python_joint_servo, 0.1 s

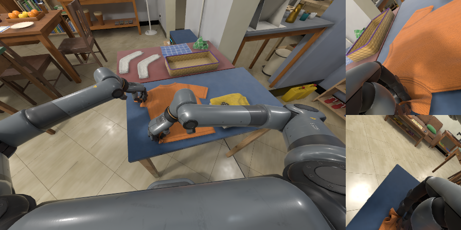R joints 46 54 -63 138 72 -59 -12, 342 27 15, 1 0 -100, -14 99 0, 0, tips 18 43 120, 25 59 123, 6 59 123, -13 57 121. L joints 47 63 -55 113 70 -50 7, 575 122 16, 0 -1 -100, -64 77 0, 0, tips 18 -42 121, 24 -57 123, 6 -58 123, -13 -57 121. Torso joints 534. Camera 120 -7 498, 57 -6 -82, -10 -99 0
right.servo_j([0.808, 0.935, -1.095, 2.411, 1.250, -1.037, -0.207])
right.gripper.move(0.000)
right.move_thumb(0.018, 0.043, 0.120)
right.move_index(0.025, 0.059, 0.123)
right.move_middle(0.006, 0.059, 0.123)
right.move_ring(-0.013, 0.057, 0.121)
left.servo_j([0.815, 1.100, -0.955, 1.965, 1.214, -0.880, 0.124])
left.gripper.move(0.000)
left.move_thumb(0.018, -0.042, 0.121)
left.move_index(0.024, -0.057, 0.123)
left.move_middle(0.006, -0.058, 0.123)
left.move_ring(-0.013, -0.057, 0.121)
torso.move(0.534)

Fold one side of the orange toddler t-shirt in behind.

right.servo_j([0.806, 0.942, -1.095, 2.407, 1.256, -1.039, -0.215])
right.move_thumb(0.019, 0.049, 0.118)
right.move_index(0.024, 0.052, 0.121)
right.move_middle(0.006, 0.056, 0.122)
right.move_ring(-0.014, 0.056, 0.121)
left.servo_j([0.819, 1.087, -0.962, 1.950, 1.211, -0.883, 0.122])
left.move_thumb(0.019, -0.051, 0.117)
left.move_index(0.023, -0.050, 0.121)
left.move_middle(0.006, -0.056, 0.123)
left.move_ring(-0.013, -0.055, 0.121)
